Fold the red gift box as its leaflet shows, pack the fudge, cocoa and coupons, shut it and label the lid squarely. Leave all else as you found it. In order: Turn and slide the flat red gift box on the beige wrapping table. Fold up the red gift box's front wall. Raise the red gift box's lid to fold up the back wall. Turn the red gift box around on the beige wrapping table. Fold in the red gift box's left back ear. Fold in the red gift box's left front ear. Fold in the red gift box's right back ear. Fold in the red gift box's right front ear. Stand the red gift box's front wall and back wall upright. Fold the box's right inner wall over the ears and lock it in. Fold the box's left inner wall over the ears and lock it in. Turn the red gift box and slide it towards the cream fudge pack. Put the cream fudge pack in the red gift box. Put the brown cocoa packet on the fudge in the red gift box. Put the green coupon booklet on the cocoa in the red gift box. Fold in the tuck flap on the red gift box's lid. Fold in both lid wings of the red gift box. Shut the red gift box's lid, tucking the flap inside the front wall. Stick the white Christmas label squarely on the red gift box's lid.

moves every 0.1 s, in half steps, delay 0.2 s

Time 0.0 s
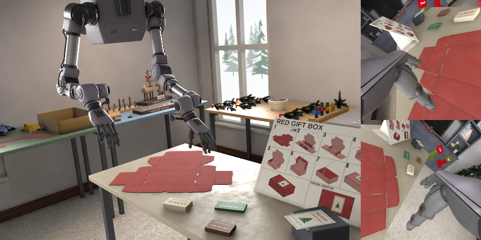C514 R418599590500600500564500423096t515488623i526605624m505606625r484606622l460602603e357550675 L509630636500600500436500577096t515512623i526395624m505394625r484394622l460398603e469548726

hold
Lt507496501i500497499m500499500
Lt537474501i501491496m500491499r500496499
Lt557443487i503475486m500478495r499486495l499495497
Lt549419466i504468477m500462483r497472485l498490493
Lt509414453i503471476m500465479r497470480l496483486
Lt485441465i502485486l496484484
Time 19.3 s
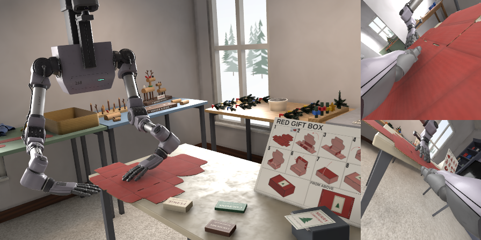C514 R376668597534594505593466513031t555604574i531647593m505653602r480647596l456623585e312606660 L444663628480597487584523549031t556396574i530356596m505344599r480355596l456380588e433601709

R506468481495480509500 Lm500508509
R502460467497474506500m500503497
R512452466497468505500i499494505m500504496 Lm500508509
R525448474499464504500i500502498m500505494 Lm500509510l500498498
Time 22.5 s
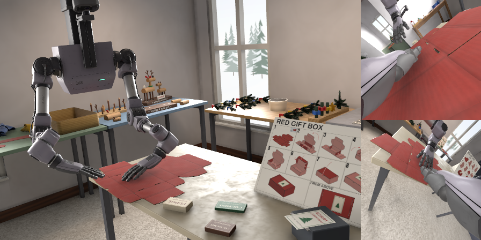C514 R378648593513599501594487531030t555604574i530643597m505654602r480647596l456623585e323604655 L441662629480597486581525553029t556396574i530358598m505347602r480357598l455377584e431602711

R457554510509522477500 L487518508509496491500
R473534508506514485500 Li500501502r500501502
hold
Li500501502r500500501
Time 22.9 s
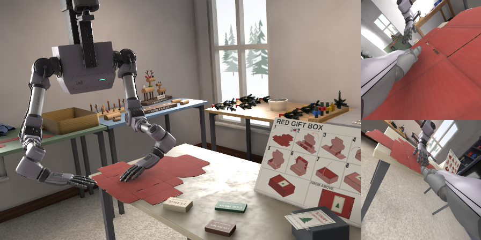C514 R370659595530595504594469513030t555604574i530643597m505654602r480647596l456623585e306605660 L439662629481597485579524556029t556396574i530358598m505347602r480356598l455377584e428603712

R498500500
L495516507i499503504
Li499505505r500503504
Li500501501
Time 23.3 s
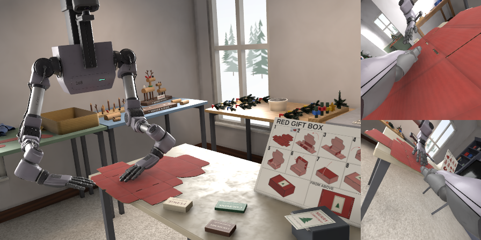C514 R370659595531595504594469513030t555604574i530643597m505654602r480647596l456623585e305605660 L439662629481597485579524556030t556396574i530357597m505346601r480355598l455377584e427603712

R496500503 Li499503503r500500499
Li500501501
R496502503 Li500501501
Li500500499r500499498
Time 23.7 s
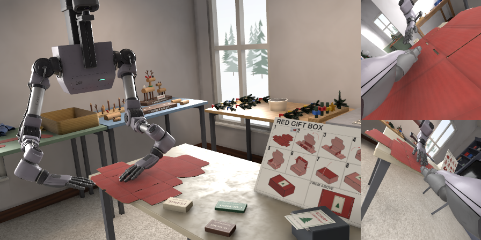C514 R370659595531595504594469513030t555604574i530643597m505654602r480647596l456623585e305605660 L439662628481597485580524556029t556396574i530357598m505347602r480356599l455377584e427603712

hold
R498516500500494500500 Li500501500r500499498
R499542496500484500500 Li500502502r500499497
R510554499500480500500 Li500500501r500499497
R519542507500484500500 Lr500499497
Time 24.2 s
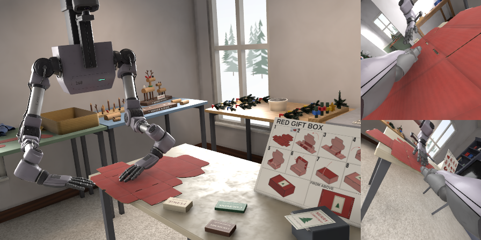C514 R369662594531595505594469516030t555604574i530643597m505654602r480647596l456623585e309604658 L439662628481597485580524556029t556396574i530357596m505346602r480356599l455377584e427603712

R527528519500490502500 Li500502502m500513513r500499497
R534512528 Li500502501r500500497
R534496526500498500500 Lr500499496
R524482517500496500500 Li500502502
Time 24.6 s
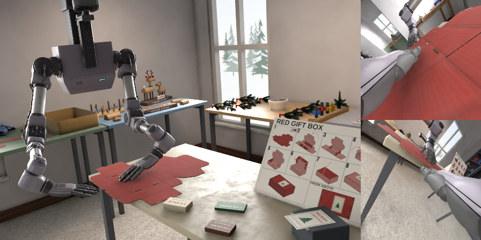C514 R374670596530595508591469526030t555604574i530643597m505654602r480647596l456623585e317604656 L439662628481597485580524555030t556396574i530357597m505346601r480355598l455377584e427603712

R516466502500492500500i500500501
R515452488500486500500 Lr500499500
R526440482500480500500i500502498m500501498 Lr500499501
R543432486500474500500m500503496 Lr500500502
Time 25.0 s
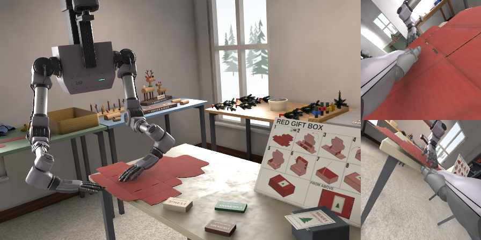C514 R379665599529595509590469530028t555604574i530641600m505652603r480647596l456623585e320604656 L439662629481597486580524556030t556396574i530357596m505345600r480355594l455377584e427603712

R559438504502476498500m500504495 Li500502503m500515514r500502503
R572454525502482498500i500503496m500504495r500499500
R574476540499490504500i500503496m500505494r500500499 Li500502503m500515514
R571496547494496513500i500501499m500507493r500499501 Li500501502m500515514
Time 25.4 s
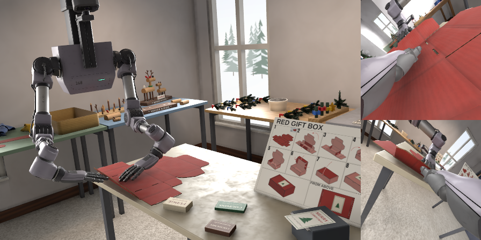C514 R388653598527595514584470545025t555604574i530642598m505646610r480646596l456623585e330601651 L439662628481597485580524556030t556396574i530357597m505346601r480355597l455377584e427603712

R542494531490500517500m500510490
R496476501490500517500i500499501m500509490 Li500501501
R463462477490500517500m500507492
R451458466489500520500m500506493 Li500501501
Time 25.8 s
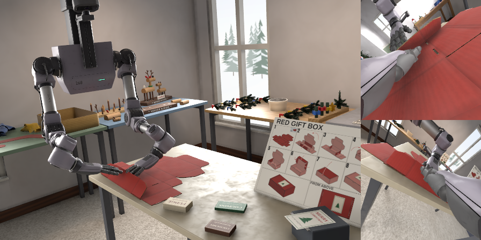C514 R398650604518598509585480549028t555604574i530644596m505650605r480645597l456623585e339603657 L439662629481597485580524556030t556396574i530356597m505346601r480355597l455377584e427603712

R460458471487500524500m500505495
R477450477485502526500m500504495 Lm500516515
R498442486486502528500
R509436491486502530500m500501499 Li500501501
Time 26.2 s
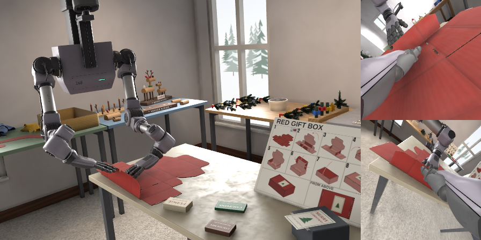C514 R389642597503600501587497550032t555604574i530643597m505658597r480645597l456623585e339602655 L439662628481597485580524556030t556396574i530356597m505346601r480355597l455377584e427603712

R509448495489502524500m500496505
R504474497493502511500m500495507
Rm500495506 Lr500500501
R498502502
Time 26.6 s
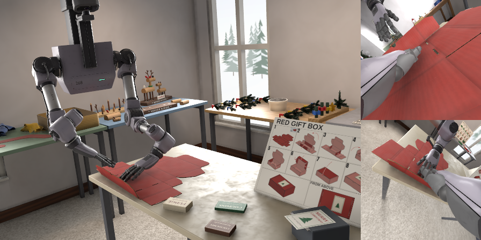C514 R390630594486599492586516548031t555604574i530643597m505657598r480645597l456623585e349599655 L439662628481597485580524555030t556396574i530356597m505346601r480355597l455377584e427603712

Rm500499501 Lm500517516
Li500502502
hold
R498502502
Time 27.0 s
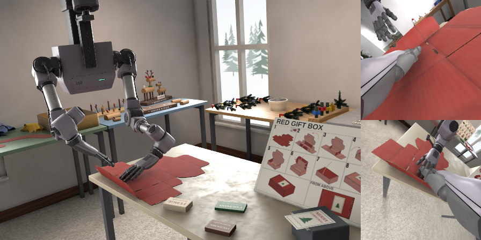C514 R390630594485599492586517548030t555604574i530643597m505653602r480645597l456623585e349599655 L439662628481597485580524555029t556396574i530357597m505346602r480355598l455377584e427603712

Lr500500499
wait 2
B501504500
Li500501501 B501514500
Lr500499497 B502529500
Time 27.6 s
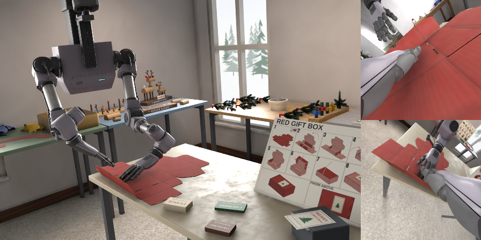C514 R390630594485599492586517548030t555604574i530643597m505653602r480645597l456623585e349599655 L439662628481597485580524555029t556396574i530357597m505347602r480356599l455377584e427603712

R507502507500500500500 Lr500499497 B503543500
Lr500499497 B503554500
Lm500518517r500500497 B504559500
Lr500498495 B504558500
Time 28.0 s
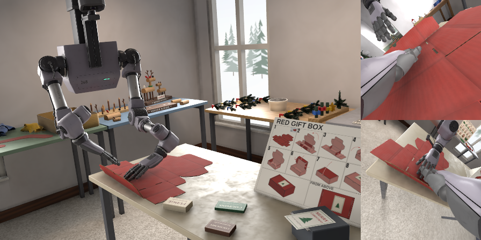C514 R402630600485599491586517547030t555604574i530643597m505653602r480645597l456623585e364599663 L449662634481597486580524555030t556396574i530357596m505346601r480355598l455377584e441603719

Lr500497494 B504554500
Lm500520518r500500499 B503546500
Li500502503r500500502 B502533500
B501518500
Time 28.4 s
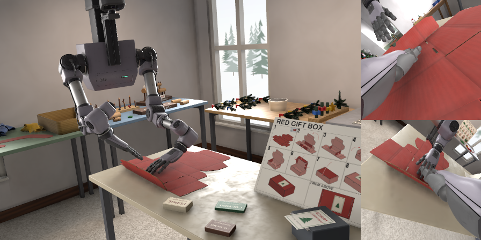C514 R424630611485599491586517547030t555604574i530643597m505653602r480645597l456623585e385599673 L472662645482597486580523555031t556396574i530356596m505345600r480353592l455377584e462603729

Li499503503r500502504
Li500502502m500520518
Li500502503m500520518
Lm500520517
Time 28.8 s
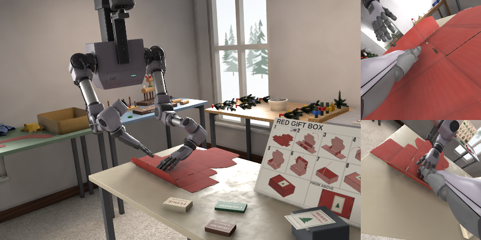C514 R430630614485598491586517547030t555604574i530643597m505653602r480645597l456623585e389599675 L478662648481597486580524555030t556396574i530357597m505346601r480354596l455377584e467603732

Li500502502
Li500501501
Li500501501
hold
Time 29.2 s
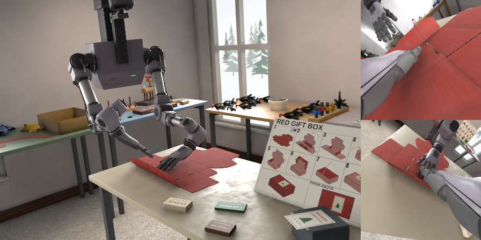C514 R430630614485599491586517547030t555604574i530643597m505653602r480645597l456623585e389599675 L478662648481597485580524555028t556396574i530358599m505347603r480355598l455377584e467603732

Lm500518516
Li500500499
L501498504500500500500i500500499m500518515
R503502504 L506480511500496500500i500500499m500518515
R511502507500498500500 L516468526503492495500i500498496m500515512
R521504509500494500500 L531474550504484497500m500510508
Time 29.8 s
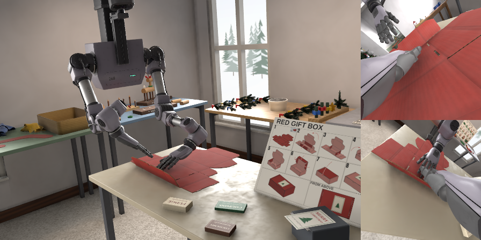C514 R430630614485599491586517547030t555604574i530643597m505653602r480645597l456623585e389599675 L478660649478596483579528555022t556396574i530360601m505357612r480355598l455377584e467604733

R530506512500492500500 L546488568502476500500m500502502
R536506513500494500500 L553496578500472502500m500489491
R538508513502494498500 L553498582498470502500m500485488
R536506511500492498500 L553498580498472502500m500488489
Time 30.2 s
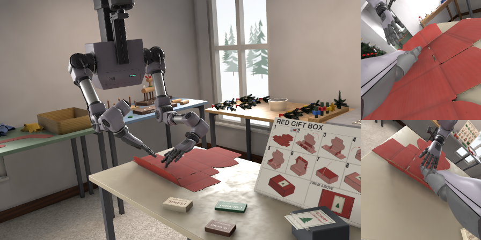C514 R436631617485599491584517551030t555604574i530643597m505653602r480645597l456623585e394597677 L487656661481596481570527566020t556396574i530360601m505362616r480355598l455377584e468610749

R536508513500492500500 L551498580498472502500m500491491
R536508513500492500500 L553498580498472502500
R536508513500492500500 L553498582498472502500
R534508512500492498500 L553498578498476502500
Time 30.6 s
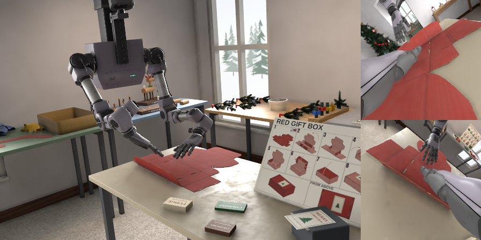C514 R442633619486599491582516555030t555604574i530643597m505653602r480645597l456623585e399596678 L496656675484596476556529578027t556396574i530360601m505348604r480355598l455377584e472612766

R528512510500494498500 L556500573498480502500
R519518506500496500500 L563500566498484502500
R510526503 L567500562
R504530499 L572502557500496500500
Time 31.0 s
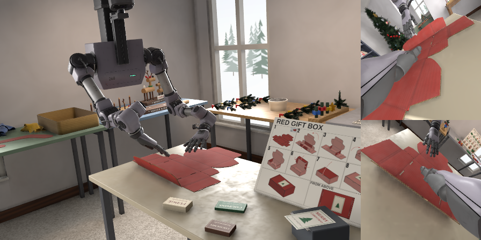C514 R449635621487599490579516560030t555604574i530643597m505653602r480645597l456623585e404593679 L510655693487595472541531586028t556396574i530360601m505347602r480355598l455377584e486606794

R500534500 L576502554
R500534500 L576502554500500500500
R500534500 L574500555
R500534500 L574502555
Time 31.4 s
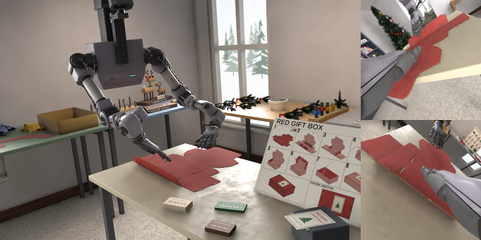C514 R450642621487599490579516560030t555604574i530643597m505653602r480645597l456623585e404594679 L526655705487595472539531587028t556396574i530360601m505347602r480355598l455377584e501595803

R498534500 L574506555
R500532500 L574512553
R500530500 L571520551
R500526500 L564528544
